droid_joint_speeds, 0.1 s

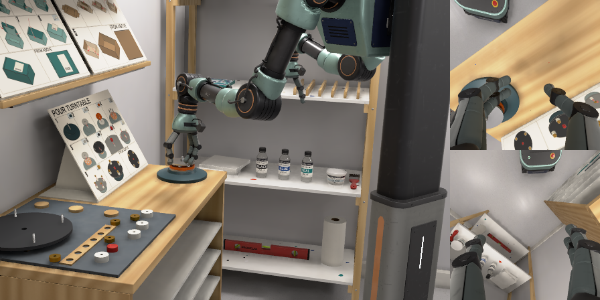R joints 36 -7 72 -6 -109 -88, 594 -181 227, 0 0 -100, 0 100 0, 126, tips 0 -75 146, 12 74 147, -12 74 147. L joints 13 10 83 3 -95 -86, 494 338 97, 1 13 -99, -11 99 12, 54, tips 0 40 146, 12 -31 147, -12 -31 147. Torso joints 936. Base. Camera -1060 1290 595, 79 -57 -25, -58 -82 3

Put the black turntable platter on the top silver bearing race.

[0.00, -0.01, 0.00, -0.01, 0.00, 0.00, 0.00, 0.000, 0.000, 0.000, 0.000, 0.000, 0.000, 0.000, 0.000, 0.000, -0.26, 0.49, 0.13, 0.29, 0.16, -0.11, 0.69, 0.000, -0.022, 0.000, 0.000, 0.022, 0.001, 0.000, 0.033, 0.000, 0.000, 0.000, 0.000, 0.00]
